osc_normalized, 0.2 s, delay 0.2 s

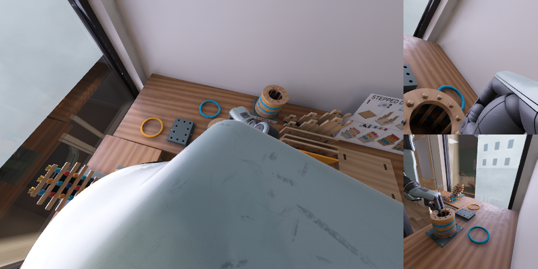R 138 -461 1017, 18 -14 -97, 75 -63 22, 0, tips 33 52 97, 23 58 149, 8 52 90, -14 48 80. Base. Head -57 64. Camera 63 -52 1672, 24 -37 -90, -84 -54 0

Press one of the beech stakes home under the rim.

[-0.001, -0.002, 0.001, 0.000, 0.000, 0.000, 1.00, -0.017, 0.007, 0.002, 0.000, 0.000, 0.000, 0.000, 0.000, 0.000, 0.000, 0.000, 0.000, 0.000, 0.000, 0.000, 0.000, 0.000]
